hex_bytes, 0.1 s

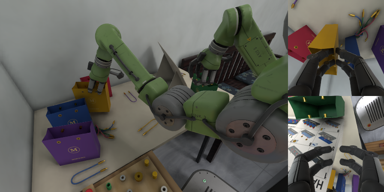R 223 308 533, -23 95 23, 16 27 -95, 16, tips 18 -16 131, 18 16 130, -18 16 130, -18 -16 130. L -221 340 510, -41 90 14, -3 14 -99, 0, tips 19 4 146, 18 -8 146, -18 -7 147, -18 5 146. Base. Camera 509, -1 59 81, 100 2 0

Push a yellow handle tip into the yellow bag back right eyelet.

78A9278687877EB709DEF8008008008008008008008008008008008008B08BF7948A88489F2FFF800800800800800800800800800800800800800800800
